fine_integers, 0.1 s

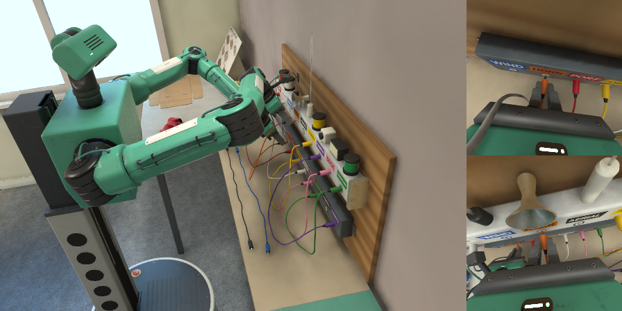R 678 82 277, 57 -1 -82, -2 -100 0, 13. L 684 214 106, 57 0 -82, 0 -100 0, 13. Base. Camera 375 -1021 913, 7 83 -56, 98 -15 -10
67837,8175,27714,29875,-262,9431,1266,68447,21406,10588,-29961,-51,-9432,1264,0,0,0

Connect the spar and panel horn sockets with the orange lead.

68528,8216,27780,29873,-251,9453,49,69124,21363,10576,-29965,-40,-9446,19,-2,0,0
